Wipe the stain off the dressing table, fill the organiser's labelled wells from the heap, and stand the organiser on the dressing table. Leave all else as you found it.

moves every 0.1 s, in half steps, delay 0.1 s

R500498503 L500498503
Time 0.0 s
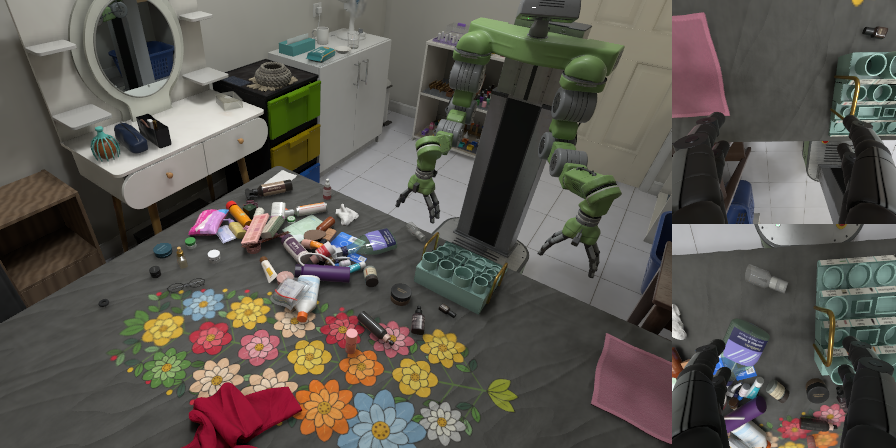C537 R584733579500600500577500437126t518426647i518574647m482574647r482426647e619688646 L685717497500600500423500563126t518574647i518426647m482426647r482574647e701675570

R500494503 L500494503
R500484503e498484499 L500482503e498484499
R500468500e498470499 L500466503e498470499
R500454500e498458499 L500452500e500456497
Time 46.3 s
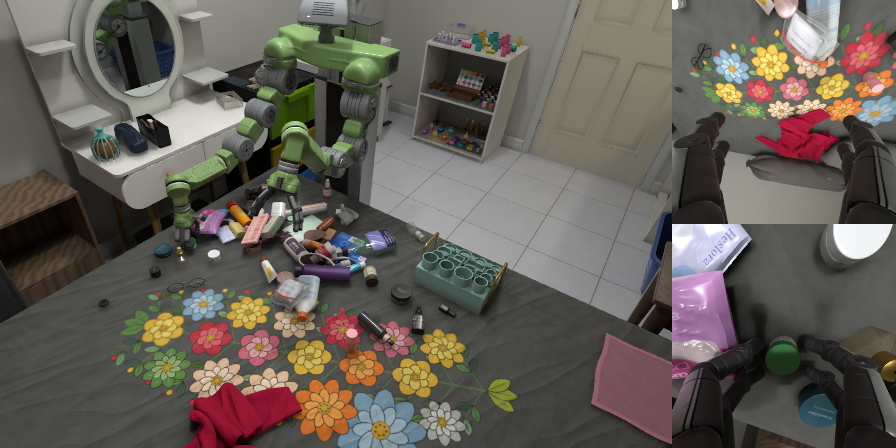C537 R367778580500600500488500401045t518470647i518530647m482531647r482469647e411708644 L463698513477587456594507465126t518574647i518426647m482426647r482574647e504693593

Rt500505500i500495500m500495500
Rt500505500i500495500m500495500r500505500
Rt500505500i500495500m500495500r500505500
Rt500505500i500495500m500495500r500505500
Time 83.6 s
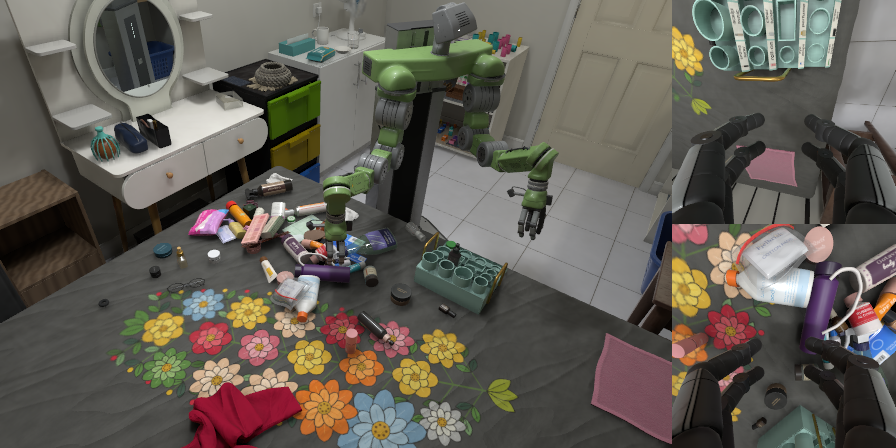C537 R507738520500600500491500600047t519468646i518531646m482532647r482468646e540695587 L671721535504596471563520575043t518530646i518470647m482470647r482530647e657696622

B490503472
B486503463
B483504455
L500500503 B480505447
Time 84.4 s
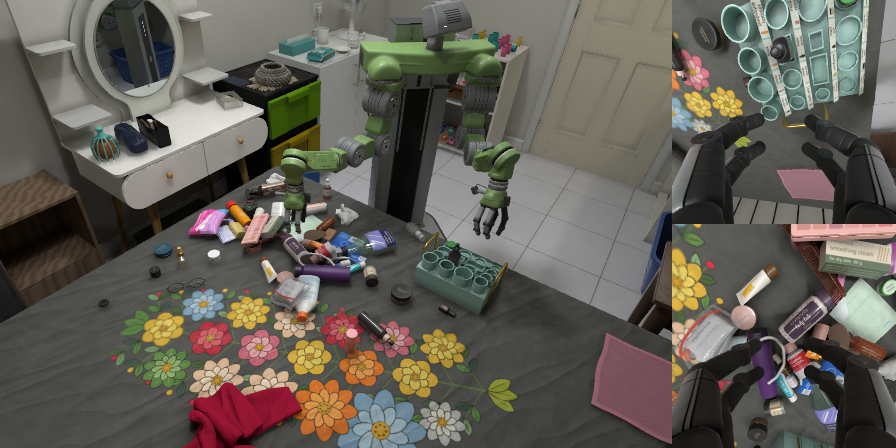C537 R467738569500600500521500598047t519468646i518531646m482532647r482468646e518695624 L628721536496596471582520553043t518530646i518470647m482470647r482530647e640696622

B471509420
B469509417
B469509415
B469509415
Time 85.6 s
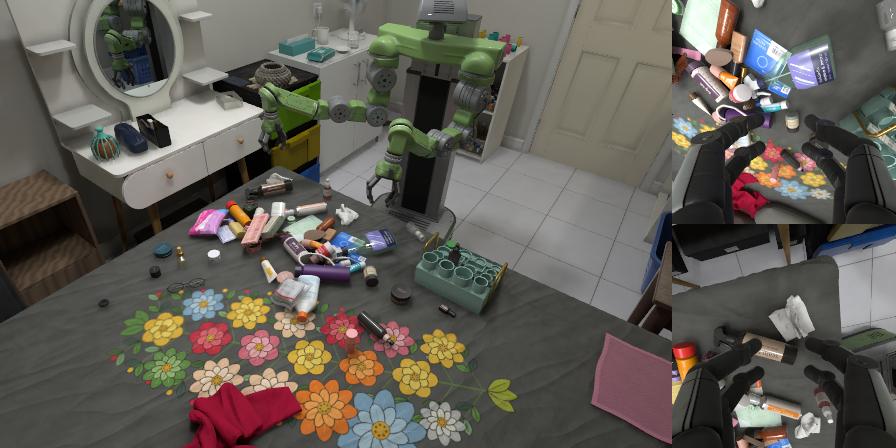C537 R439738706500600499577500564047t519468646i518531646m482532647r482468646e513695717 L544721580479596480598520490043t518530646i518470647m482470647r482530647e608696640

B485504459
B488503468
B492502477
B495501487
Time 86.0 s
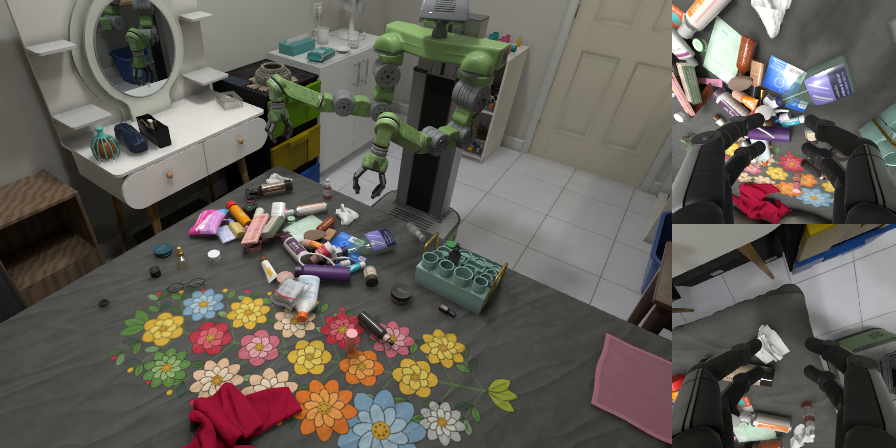C537 R443738725500600500583500556047t519468646i518531646m482532647r482468646e517695729 L536721591477596482596520481043t518530646i518470647m482470647r482530647e605696644

hold
hold
hold
hold
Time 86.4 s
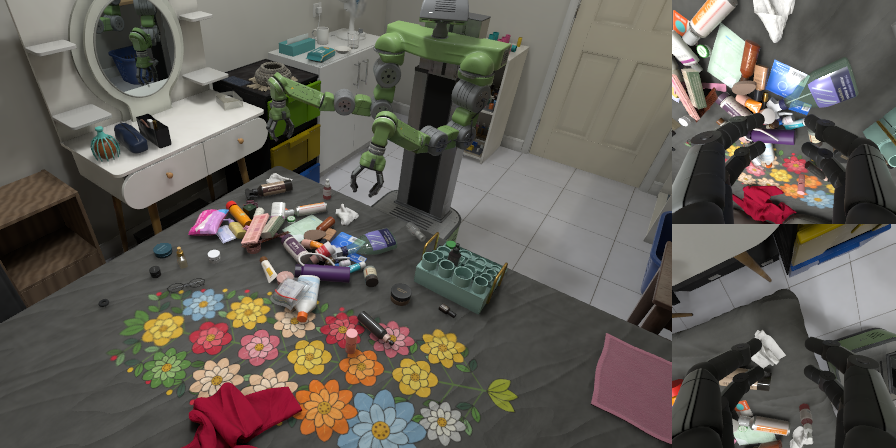C537 R443738728500600500584500555047t519468646i518531646m482532647r482468646e518695732 L534721592476596482596520480043t518530646i518470647m482470647r482530647e604696645

hold
L496504517503498500500
L486514535504498498500
L474524559507496498500
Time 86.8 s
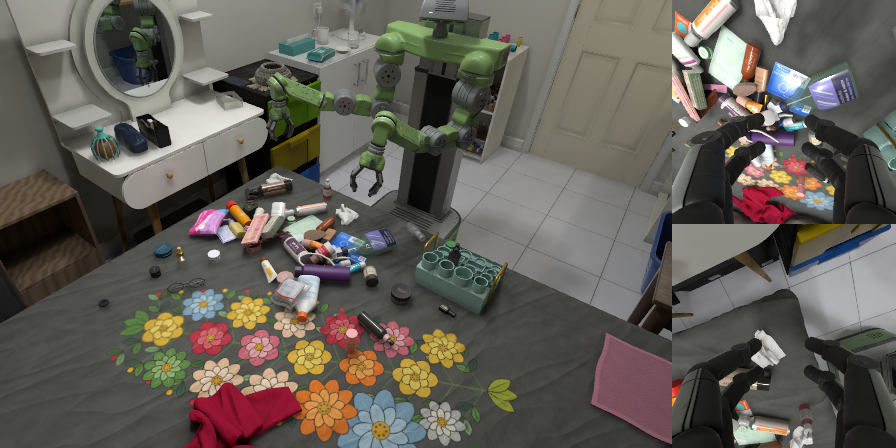C537 R443738728500600500584500555047t519468646i518531646m482532647r482468646e518695732 L534722594477596483596520481043t518530646i518470647m482470647r482530647e604696645

L467530577511494496500
L461534590512492495500
L460536594512492495500
L459538596512492495500
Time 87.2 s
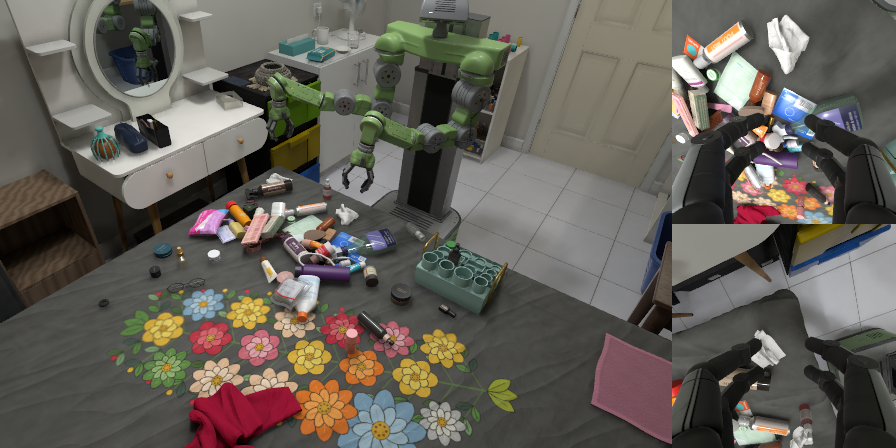C537 R443738728500600500584500555047t519468646i518531646m482532647r482468646e518695732 L526729611481598489598518487043t518530646i518470647m482470647r482530647e602697651

L459538596509492495500
L459536596508492494500
L458538598509492492500
L459538596509492492500
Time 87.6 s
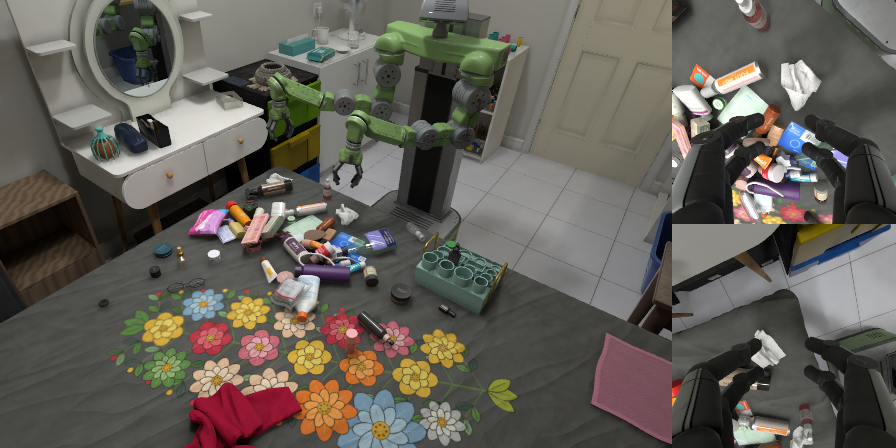C537 R443738728500600500584500555047t519468646i518531646m482532647r482468646e518695732 L518737631486599494599513494043t518530646i518470647m482470647r482530647e597697658

L459538596506492492500e462498530
L459536596506492492500e459498531
L459536596505492491500e453492531
Re497498500 L460534592505492491500e452490533
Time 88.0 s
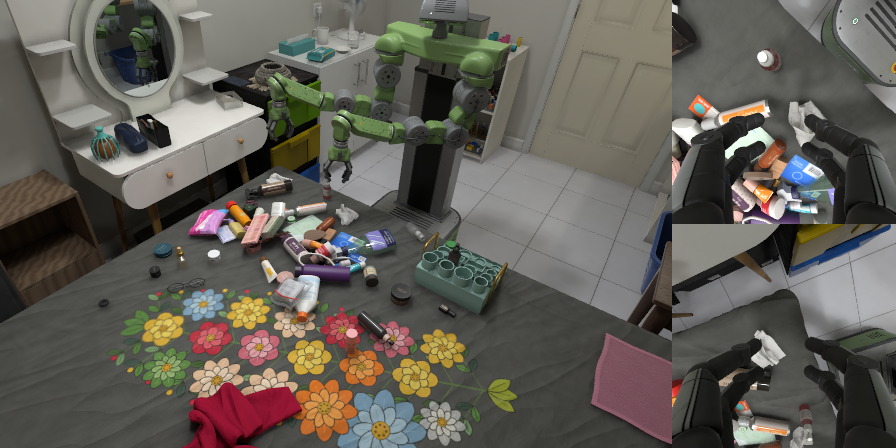C537 R443738728500600500584500555047t519468646i518531646m482532647r482468646e518696732 L509745652494600498600506500043t518530646i518470647m482470647r482530647e589696664

L462532586504492493500
L472526568502494494500
L482516547
L491508524500498500500
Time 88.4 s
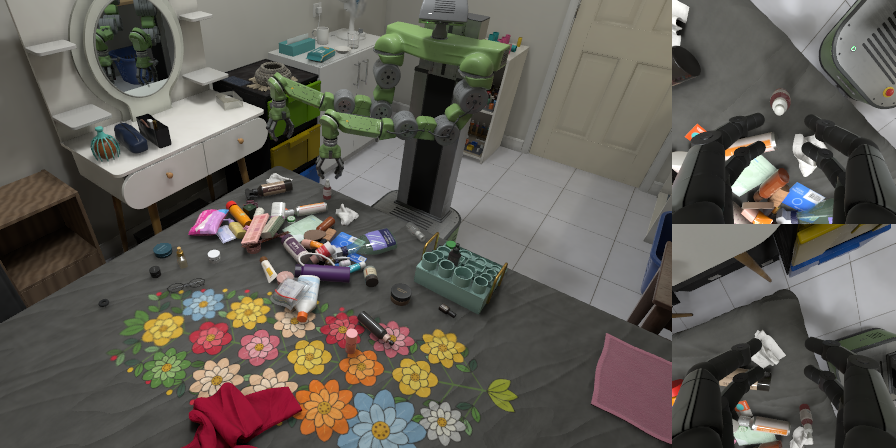C537 R443738728500600500584500555047t519468646i518531646m482532647r482468646e518695732 L502752669500600500600500506043t518530646i518470647m482470647r482530647e579693672

hold
hold
hold
hold
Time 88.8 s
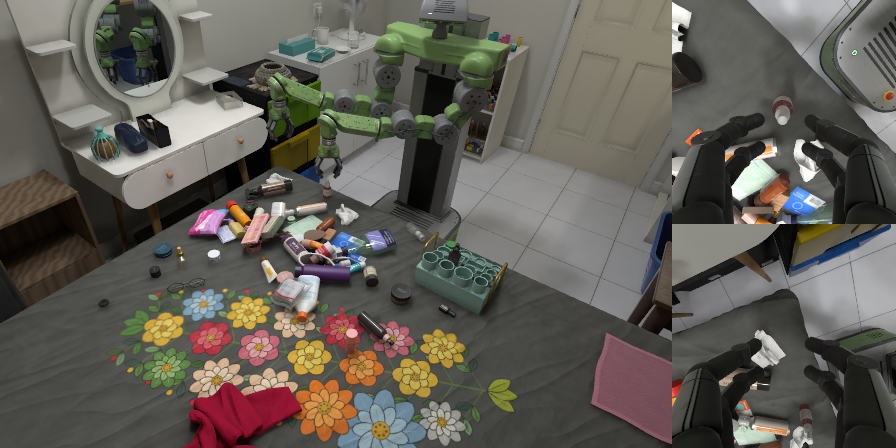C537 R443738728500600500584500555047t519468646i518531646m482532647r482468646e518695732 L501753670500600500600500506043t518530646i518470647m482470647r482530647e578693672

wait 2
L500512503
L501530506
L501550506502502501500
L501564506
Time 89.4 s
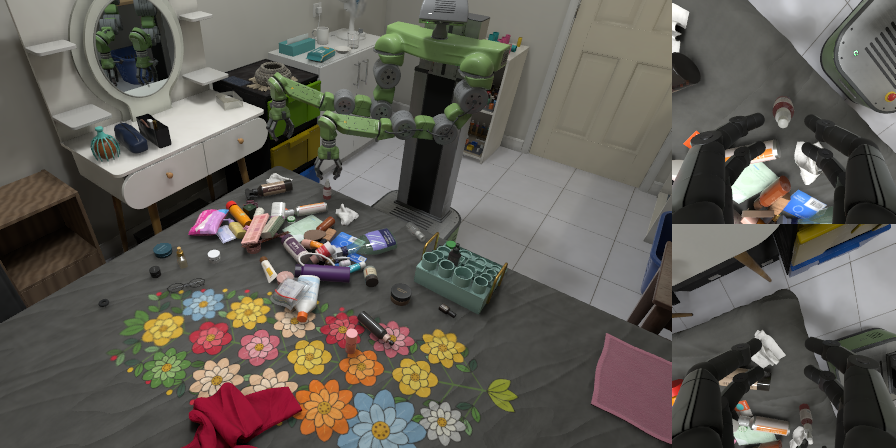C537 R443738728500600500584500555047t519468646i518531646m482532647r482468646e518695732 L501756670500600500600500506043t518530646i518470647m482470647r482530647e578694672

L502564504
L502556501500500500500
L502542501
L502530501
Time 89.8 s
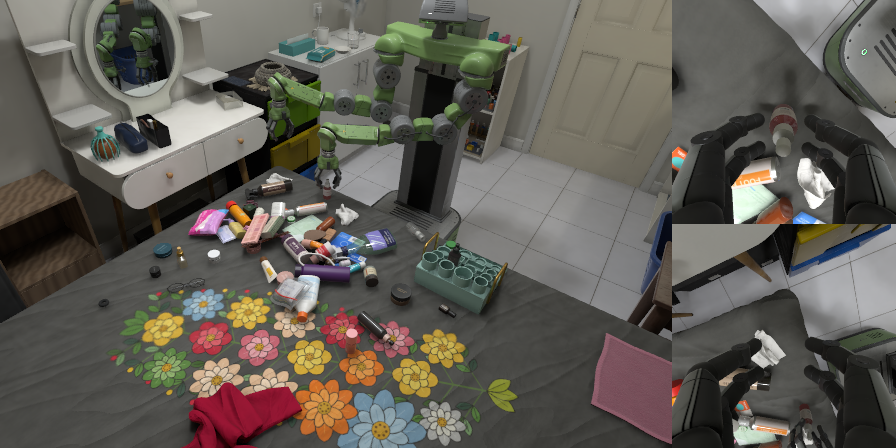C537 R443738728500600500584500555047t519468646i518531646m482532647r482468646e518695732 L500770671500600500600500505043t518530646i518470647m482470647r482530647e577700672

L502516501
hold
L503498500
hold
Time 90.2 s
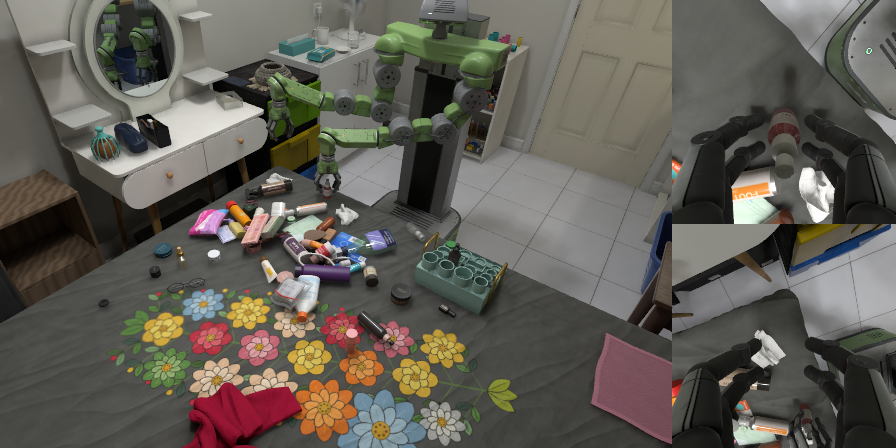C537 R443738728500600500584500555047t519468646i518531646m482532647r482468646e518695732 L500773671500600500600500505043t518530646i518470647m482470647r482530647e577701673

hold
hold
Lt500495500i500505500m500505500r500495500
hold
Lt500495500i500505500m500505500r500495500
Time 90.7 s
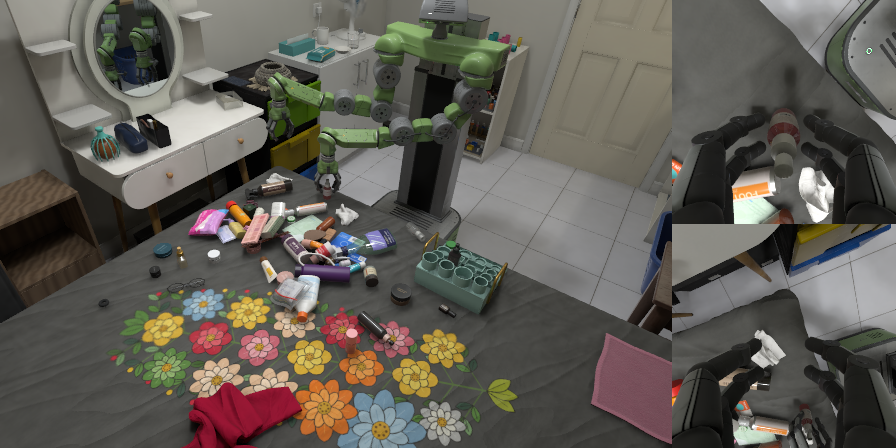C537 R443738728500600500584500555047t519468646i518531646m482532647r482468646e518695732 L500773671500600500600500505037t518526646i518473647m482473647r482527647e577701673

Lt500495500i500505500m500505500r500495500
Lt500495500i500505500m500505500r500495500
Lt500495500i500505500m500505500r500495500
Lt500495500i500505500m500505500r500495500
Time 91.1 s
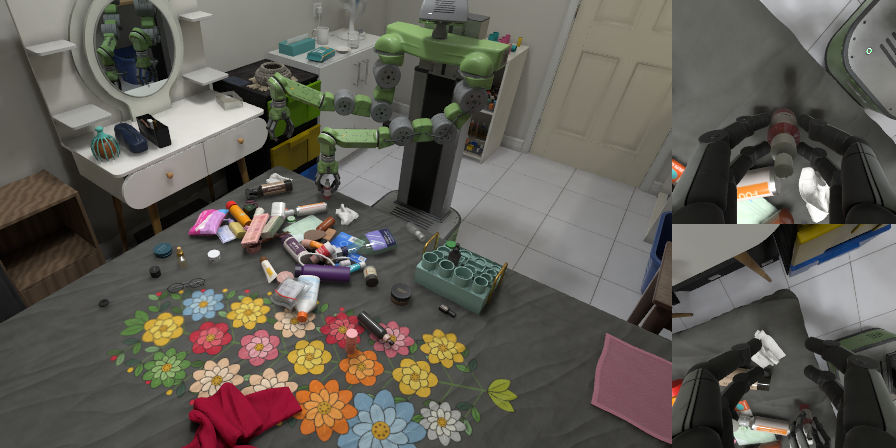C537 R443738728500600500584500555047t519468646i518531646m482532647r482468646e518695732 L500773671500600500600500505025t518520646i518479647m482479647r482521647e577701673

Lt500495500i500505500m500505500r500495500
Lt500495500i500505500m500505500r500495500
Lt500501500i500505500m500501500r500495500
Lt500497498i500505498m500505498r500495498
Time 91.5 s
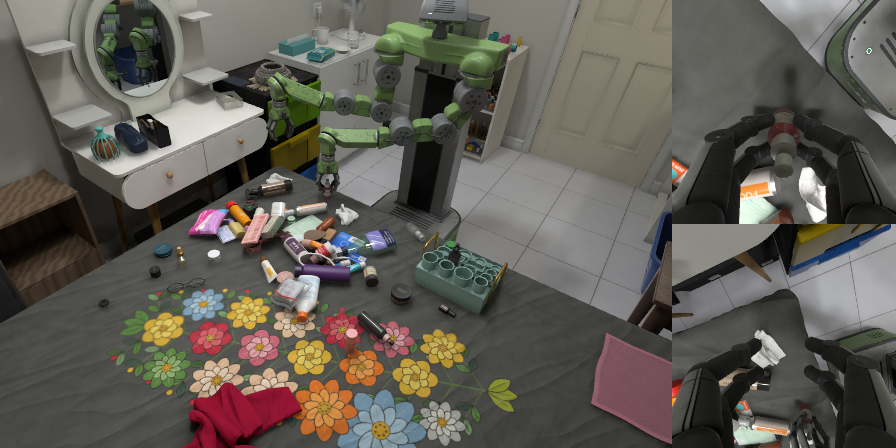C537 R443738728500600500584500555047t519468646i518531646m482532647r482468646e518695732 L500773671500600500600500505018t518517647i518482647m482482647r482517647e577701673

Lt500491496i500513494m500514494r500487494
Lt500484494i500520491m500522491r500480491
Lt500484494i500522490m500522490r500478490
L503488500m500521491
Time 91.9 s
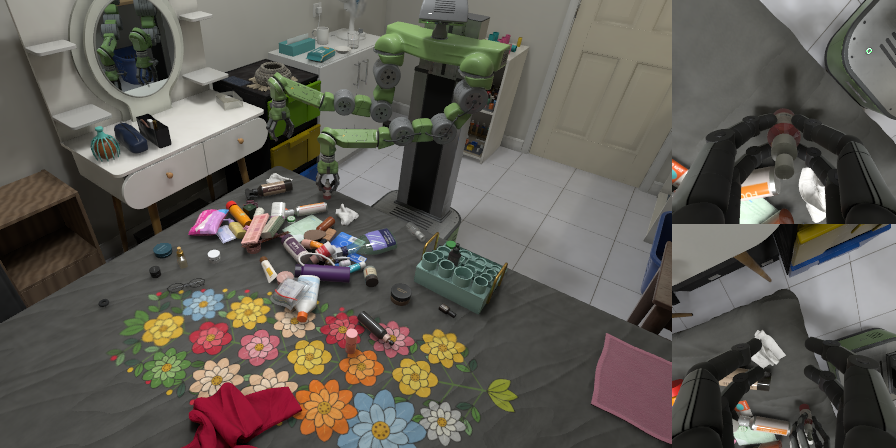C537 R443738728500600500584500555047t519468646i518531646m482532647r482468646e518695732 L500773671500600500600500505014t519515646i518485646m482485646r482515646e577701673

L503470500
L508448494
L521426481500498500500
L540428458500496500500
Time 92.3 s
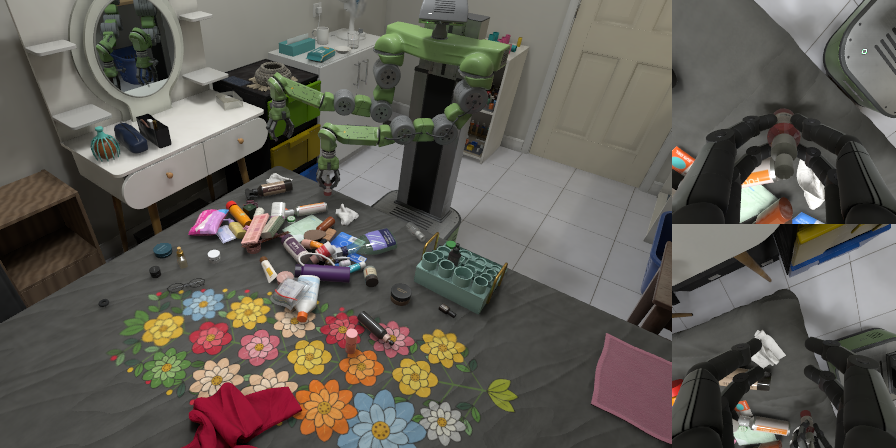C537 R443738728500600500584500555047t519468646i518531646m482532647r482468646e518695732 L502764669500600500600500506013t519514646i518485646m482485646r482515646e580698672

L559452435500494500500
L572476420501492498500
L573482412501490498500
L571480411500490497500
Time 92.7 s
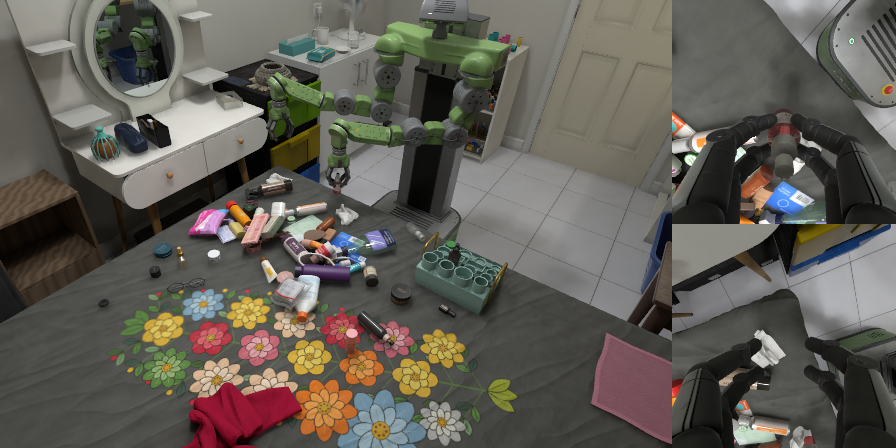C537 R443738728500600500584500555047t519468646i518531646m482532647r482468646e518695732 L513757656499600501599501510013t519514646i518485646m482485646r482515646e589699668

L571476408498490499500
L571474408498488499500e543502471
L568474409500488497500e537502471
L568474409501488498500
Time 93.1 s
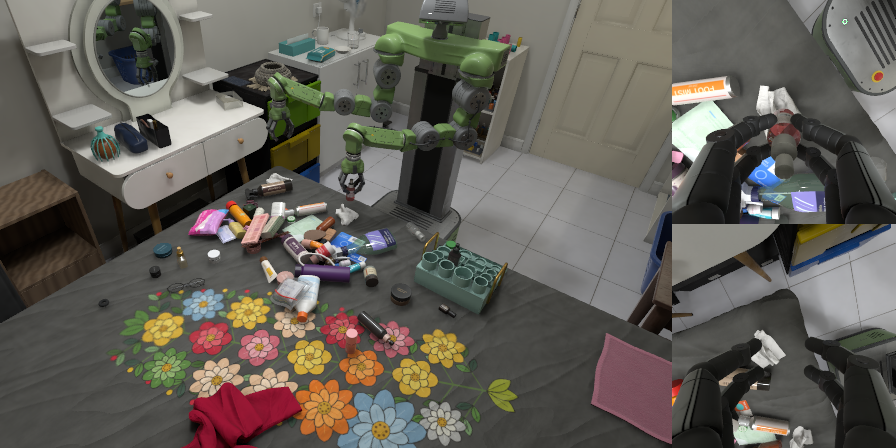C537 R443738728500600500584500555047t519468646i518531646m482532647r482468646e518695732 L527752637499600500598501518013t519514646i518485646m482485646r482515646e600700661

L570472407501486498500
Re498498499 L571470408498486499500e527500471
L569470411498486499500e526500472
L569470411498486499500e522494471
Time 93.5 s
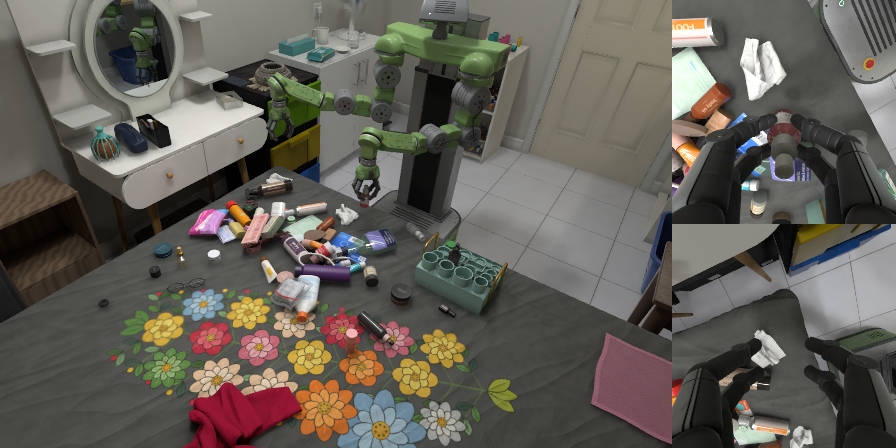C537 R443738728500600500584500555047t519468646i518531646m482532647r482468646e518695732 L541746618499600501596500527013t519514646i518485646m482485646r482515646e607699655

L570468413498484499500e520492470
L573470412498484499500e518496466
L572470414500484500500e517490464
L573470415500484500500e516486462
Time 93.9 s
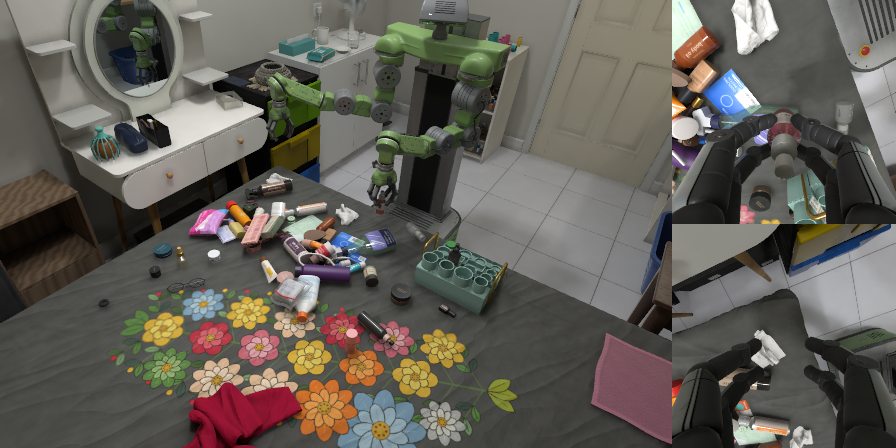C537 R443738728500600500584500555047t519468646i518531646m482532647r482468646e518695732 L555740600499600500593500538013t519514646i518485646m482485646r482515646e611698649

L575470417498484499500
L576472418498484499500
L576470418500482500500
L579472420500482500500
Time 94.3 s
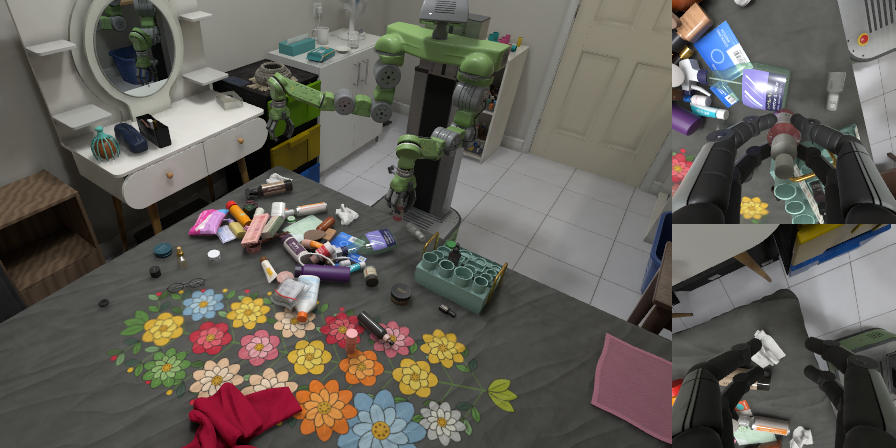C537 R443738728500600500584500555047t519468646i518531646m482532647r482468646e518695732 L570734582499600501588500548013t519514646i518485646m482485646r482515646e615695641

L581474422498482499500
L584478424498480499500
L586480425498478499500
L589488428498476499500
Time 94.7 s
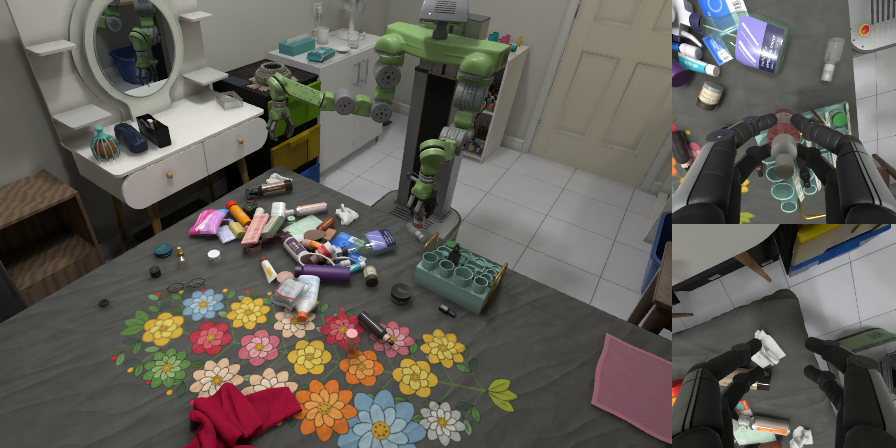C537 R443738728500600500584500555047t519468646i518531646m482532647r482468646e518695732 L587730565499600501580500560013t519514646i518485646m482485646r482515646e620690632

L593498432498474499500
L583522447497474500500
L560550469497474500500
L529572493498478499500
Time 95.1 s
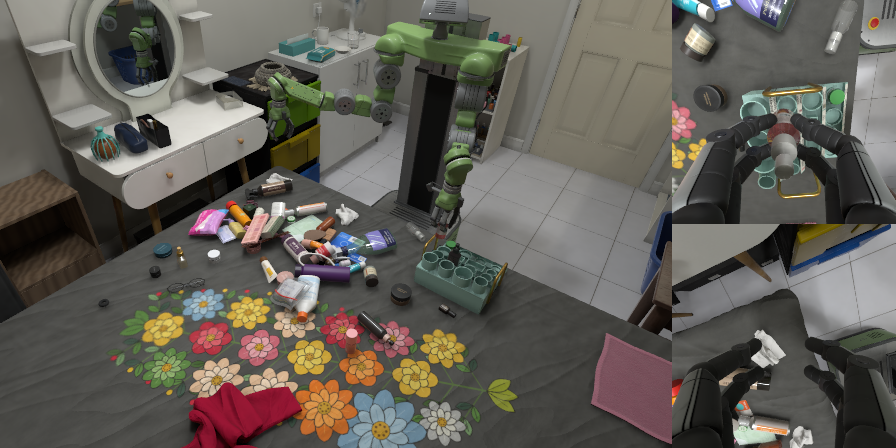C537 R443738728500600500584500555047t519468646i518531646m482532647r482468646e518695732 L604732552499600501568500574013t519514646i518485646m482485646r482515646e626688624

L500578513498486499500
L487570518498492499500
L491556514t499487494i501521490m501520491r501479490
L496534505i501521490m501520491r501479490
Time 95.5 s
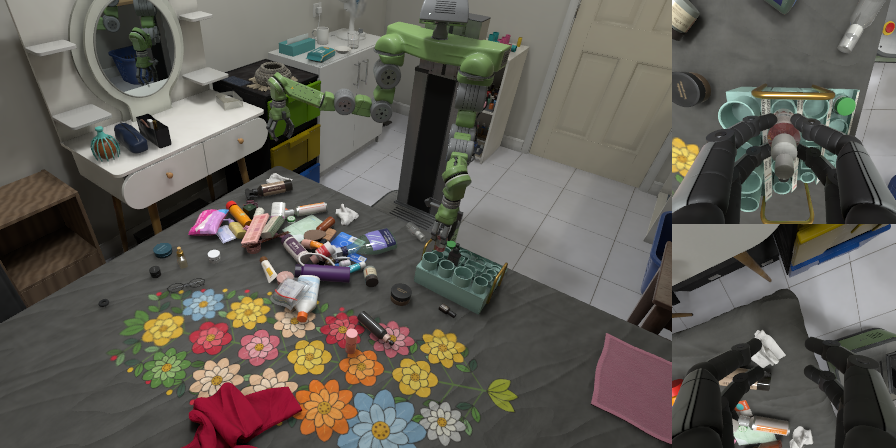C537 R443738728500600500584500555047t519468646i518531646m482532647r482468646e518695732 L605747554500600500560500580013t519514646i518485646m482485646r482515646e627697626

L499514502i501521490m501520491r501479490
L500502503i501521490m501520491r501479490
Li501521490m501520491r501479490
Li501521490m501520491r501479490
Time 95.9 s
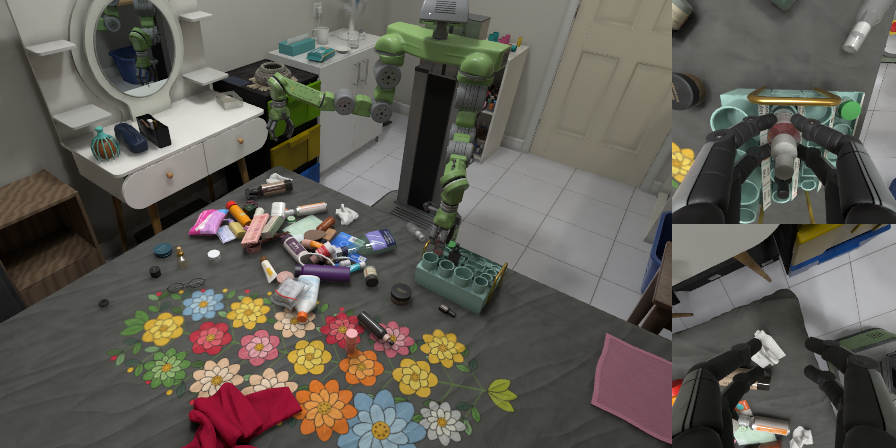C537 R443738728500600500584500555047t519468646i518531646m482532647r482468646e518695732 L605750554500600500560500580013t519514646i518485646m482485646r482515646e627700627

Li501521490m501520491r501479490
Li501521490m501520491r501479490
Li501521490m502520491r501479490
Li502521490m502520491r502479490
Li502521490m502520491r502479490
Li502521490m502520491r502479490
L499498502i502521490m502520491r502479490
Li502521490m502520491r502479490
Li502521490m502520491r502479490
Li502521490m502520491r502479490
Li502521490m502520491r502479490
Li502521490m502520491r502479490
L504504501500500503500i502521490m502520491r502479490
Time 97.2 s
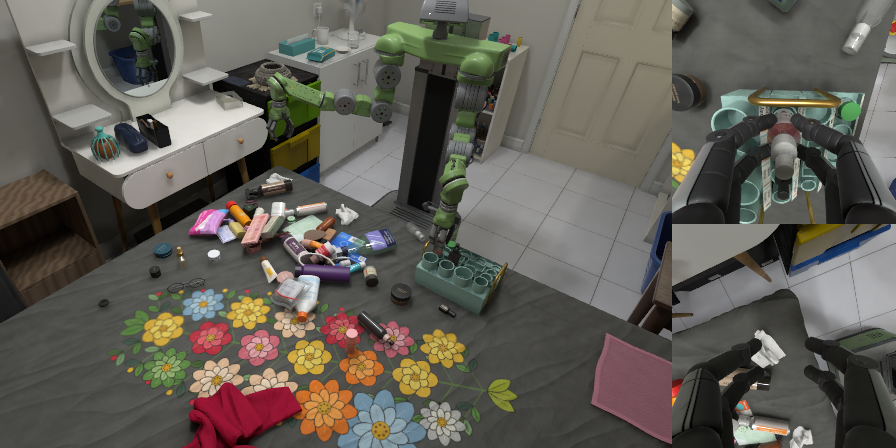C537 R443738728500600500584500555047t519468646i518531646m482532647r482468646e518695732 L604750554500600500560500580013t519514646i518485646m482485646r482515646e627700627

L504510501i502521490m502520491r502479490
L503516500i502521490m502520491r502479490
L502516501i502521490m502520491r502479490
L502520501i502521490m502520491r502479490
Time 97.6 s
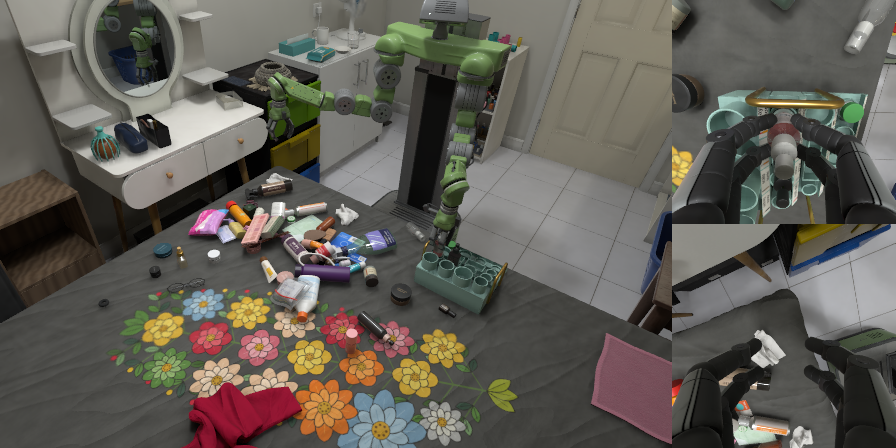C537 R443738728500600500584500555047t519468646i518531646m482532647r482468646e518695732 L605753554499600500560500580013t519514646i518485646m482485646r482515646e627702627

L502522501i502521490m502520491r502479490
L502526501i502521490m502520491r502479490
L502526501i502521490m502520491r502479490
L502516501i502521490m502520491r502479490
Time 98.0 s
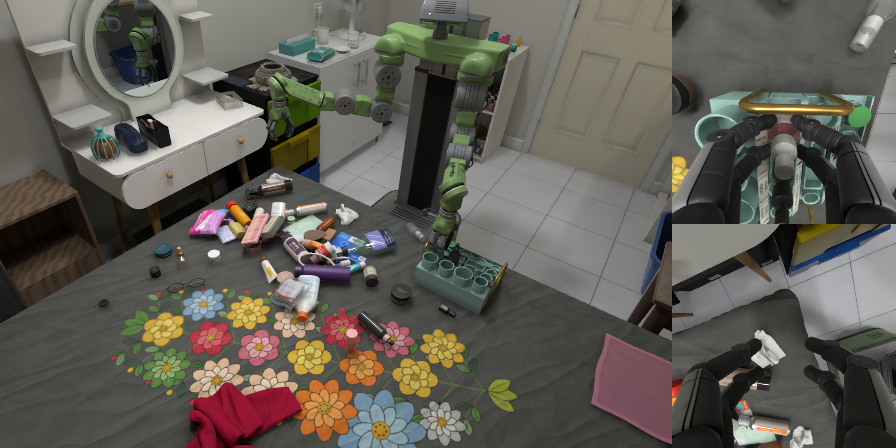C537 R443738728500600500584500555047t519468646i518531646m482532647r482468646e518695732 L605759554499600500560500580013t519514646i518485646m482485646r482515646e628704627

Li502521490m502520491r502479490
L500498500i502521490m502520491r502479490
Li502521490m502520491r502479490
L502500501t499490496i502516493m502515494r502484493
L502500501t500496499i501506498m501505498r501494498
Lt500501500i500499500m500499500r500501500
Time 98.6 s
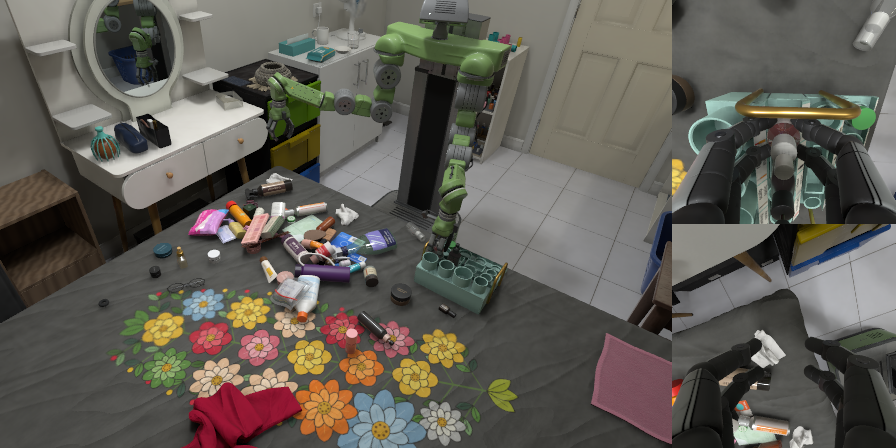C537 R443738728500600500584500555047t519468646i518531646m482532647r482468646e518695732 L604759554499600500560500580014t519514646i518484646m482485646r482515646e628705627

Lt500501500i500499500m500499500r500501500
Lt500502500i500499500m500499500r500502500
Lt500502500i500498500m500498500r500502500
Lt500506500i500495500m500495500r500506500
Lt499514500i500487500m500487500r500513500
Lt499511500r500511500
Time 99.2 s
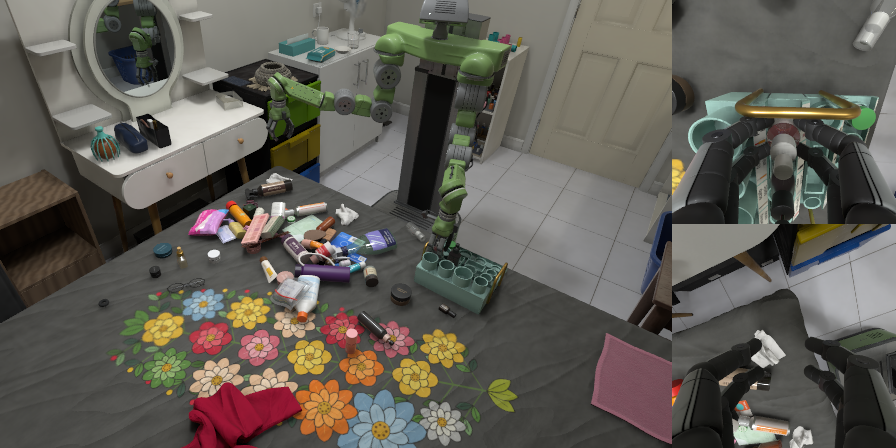C537 R443738728500600500584500555047t519468646i518531646m482532647r482468646e518695732 L604759554499600500560500580022t519518646i518480646m482481646r482519646e628705627

Li500493500m500493500
Li500497500m500494500
Lm500495501
L500496500
L500484500m500495501
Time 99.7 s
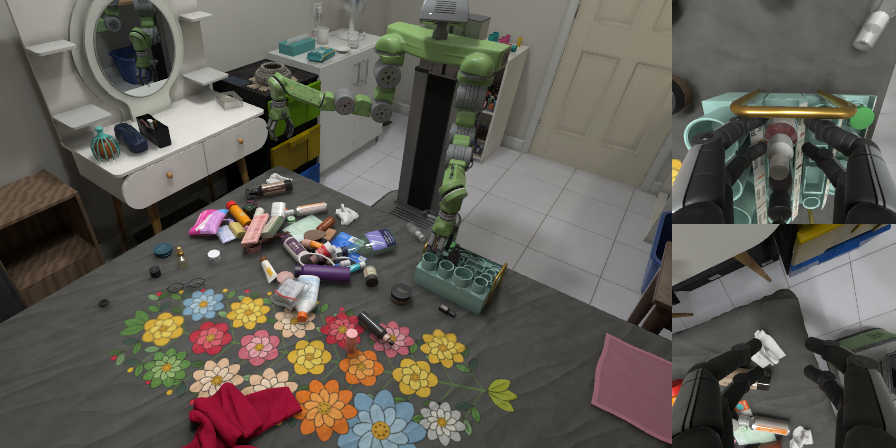C537 R443738728500600500584500555047t519468646i518531646m482532647r482468646e518695732 L605759554499600500560500580042t518529646i518471646m482472646r482530646e628705628

L500470500m500495501
L502448501
L502432501m500501500
L502434501m500503499
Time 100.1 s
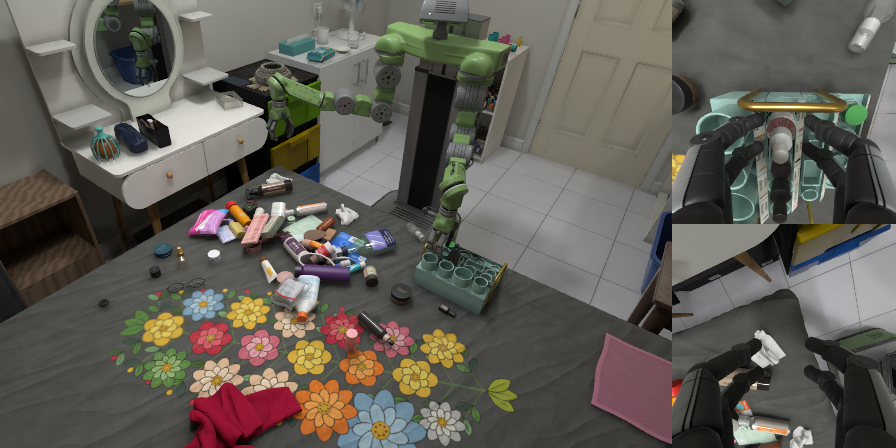C537 R443738728500600500584500555047t519468646i518531646m482532647r482468646e518695732 L604754554499600500560501580043t518529646i518470646m482467647r482530646e627702627

L502450501
L503474500m500502500
L503490500
hold
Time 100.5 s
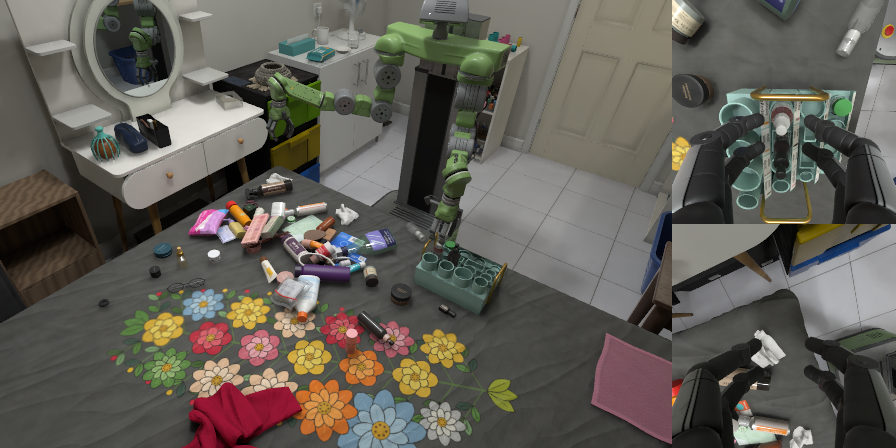C537 R443738728500600500584500555047t519468646i518531646m482532647r482468646e518695732 L605743554499600500560501580043t518529646i518470646m482470646r482530646e627696627

hold
L490500512t500506501i500495501m500495500r500505501
L475502524500502500500
L458504541502504501500i500496500m500495500
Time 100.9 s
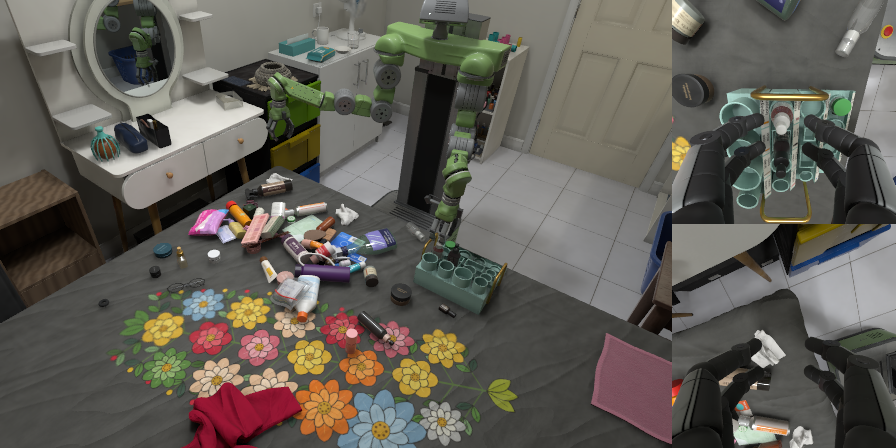C537 R443738728500600500584500555047t519468646i518531646m482532647r482468646e518695732 L604743555499600500560500580045t518531646i518469646m482470647r482531646e627696627

L446506552502504501500r500502500
L438510565503506503500
L437514572505508504500i500499500
L436518580506510505500
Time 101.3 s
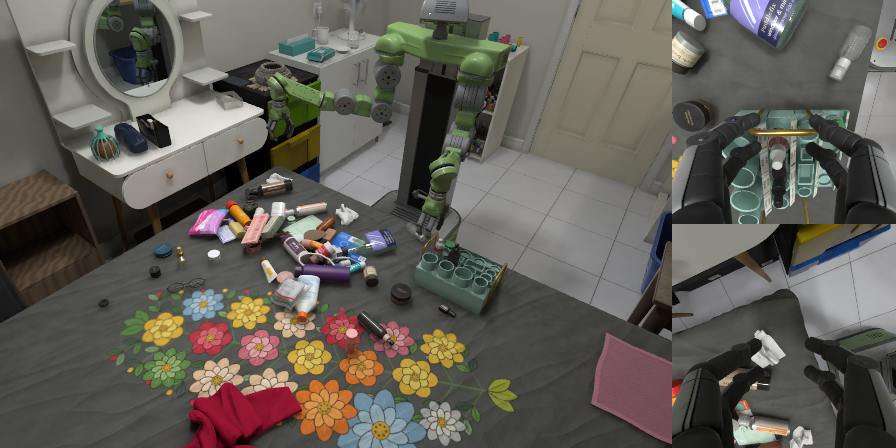C537 R443738728500600500584500555047t519468646i518531646m482532647r482468646e518695732 L593745565498600501563500578053t518535647i518466647m482465647r482535647e624697634

L441522583506512505500
L447526589509514505500
L456528591510516506500
L469534594512522510500
